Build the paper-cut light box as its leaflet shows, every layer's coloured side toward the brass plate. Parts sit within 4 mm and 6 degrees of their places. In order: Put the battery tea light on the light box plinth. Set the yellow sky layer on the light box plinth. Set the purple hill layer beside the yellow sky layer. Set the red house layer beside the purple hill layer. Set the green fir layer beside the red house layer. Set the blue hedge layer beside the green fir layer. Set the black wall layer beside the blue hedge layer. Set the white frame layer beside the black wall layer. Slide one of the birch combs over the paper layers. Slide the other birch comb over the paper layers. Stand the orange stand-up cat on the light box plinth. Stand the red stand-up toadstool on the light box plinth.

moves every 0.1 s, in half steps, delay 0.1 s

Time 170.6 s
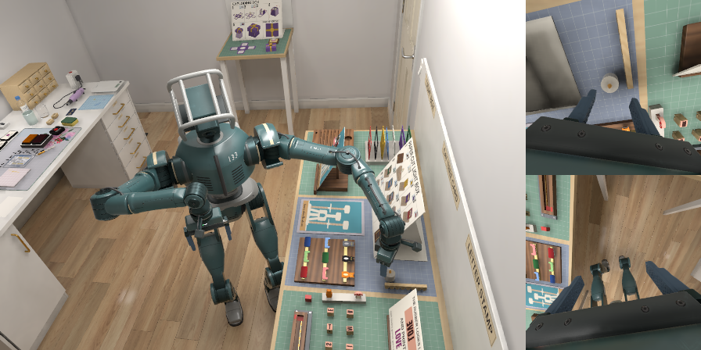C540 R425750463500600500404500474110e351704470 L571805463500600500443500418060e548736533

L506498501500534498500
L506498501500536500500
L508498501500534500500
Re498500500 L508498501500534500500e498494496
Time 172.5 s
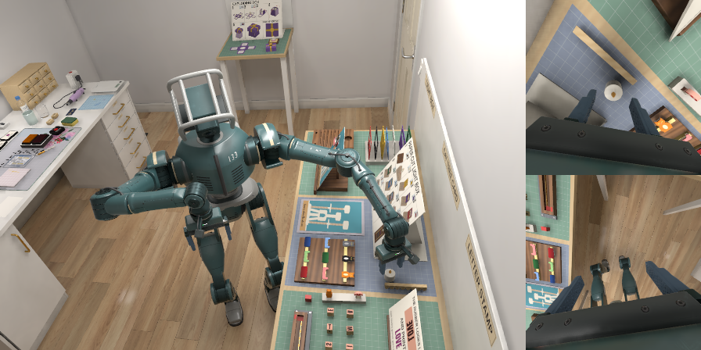C540 R425750463500600500404500474110e351704470 L575809464500600500406500466060e547738532

L500532500
L500528500
L500524500
hold
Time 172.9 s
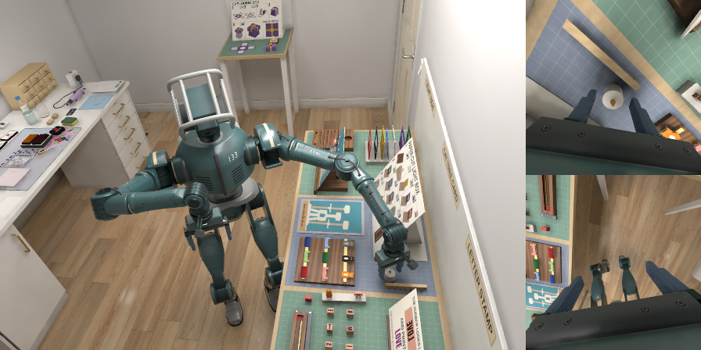C540 R425750463500600500404500474110e351704470 L575815464500600500406500466060e546741531

L500504502
L500500500
L500500500500500500496
hold
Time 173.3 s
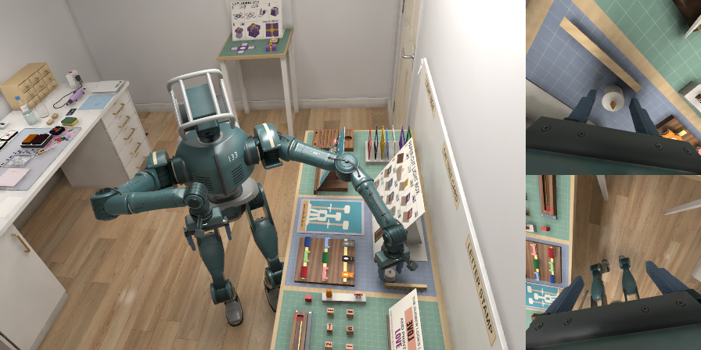C540 R425750463500600500404500474110e351704470 L575816464500600500406500466060e546742531

L500500500500500500496
hold
L500500500500500500496
hold
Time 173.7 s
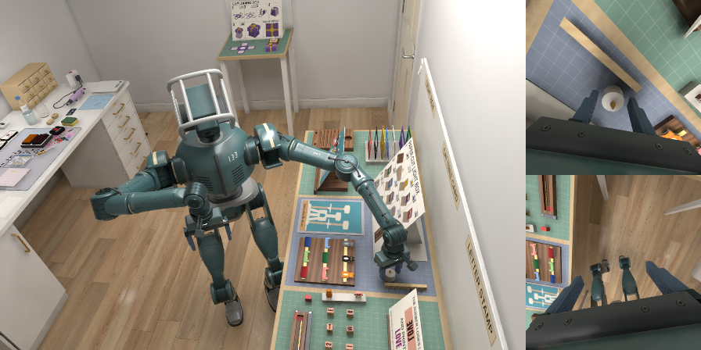C540 R425750463500600500404500474110e351704470 L575816464500600500406500466048e546742531

L500500500500500500496
hold
L500500500500500500496
hold
